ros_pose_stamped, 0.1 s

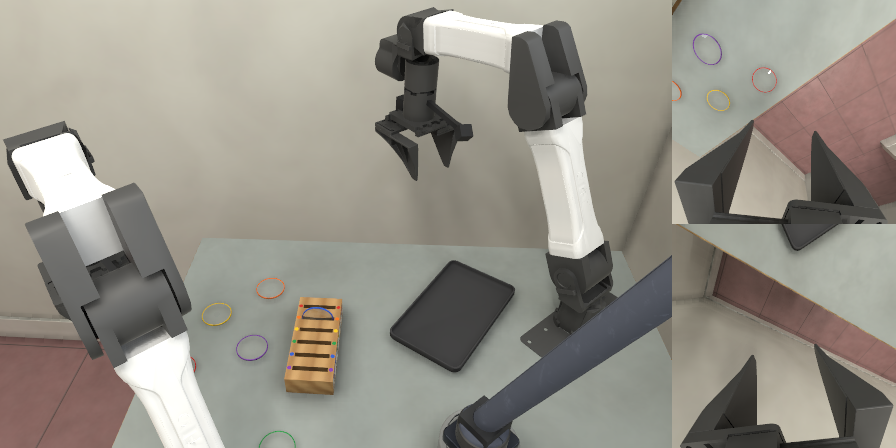R 399 -296 127, -2 3 -100, 5 100 3, 75. L 399 296 133, 4 0 -100, 1 100 0, 75. Camera -194 334 695, 64 -44 -63, -59 -80 -4
right_pose: {position: {x: 0.3994, y: -0.2955, z: 0.1273}, orientation: {x: -0.023, y: -1.000, z: -0.015, w: 0.012}}
right_gripper: {position: 0.0750}
left_pose: {position: {x: 0.3993, y: 0.2957, z: 0.1330}, orientation: {x: 0.005, y: 1.000, z: -0.001, w: 0.018}}
left_gripper: {position: 0.0750}

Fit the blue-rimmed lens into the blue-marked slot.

right_gripper: {position: 0.0707}
